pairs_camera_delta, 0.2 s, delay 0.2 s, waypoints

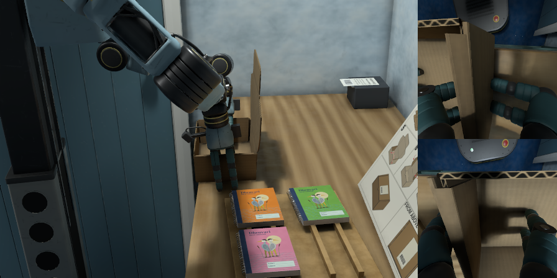R 44 82 1278, 18 89 41, 1 -42 91, 112, tips 19 -67 131, 19 67 131, -19 66 131, -19 -66 131. L 45 9 1466, 4 98 19, 3 -19 98, 11, tips 19 10 105, 19 -16 109, -19 -16 108, -19 10 104. Base. Camera 610, -5 -91 -40

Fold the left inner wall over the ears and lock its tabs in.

R: position x=+0 y=+6 z=+1 rotation rx=-1.8 ry=+0.3 rz=-0.3 grip=-9 thumb thumb_x=+0 thumb_y=+1 thumb_z=+1 index index_x=+0 index_y=-13 index_z=+4 middle middle_x=+0 middle_y=+0 middle_z=+0 ring ring_x=+0 ring_y=+1 ring_z=+0 | L: position x=+1 y=-1 z=+0 rotation rx=-0.7 ry=+0.1 rz=-0.1 grip=+8 thumb thumb_x=+0 thumb_y=+4 thumb_z=+2 index index_x=+0 index_y=-3 index_z=+0 middle middle_x=+0 middle_y=-3 middle_z=+0 ring ring_x=+0 ring_y=+4 ring_z=+2 | base forward=+0 left=+0 turn_left=+0.0
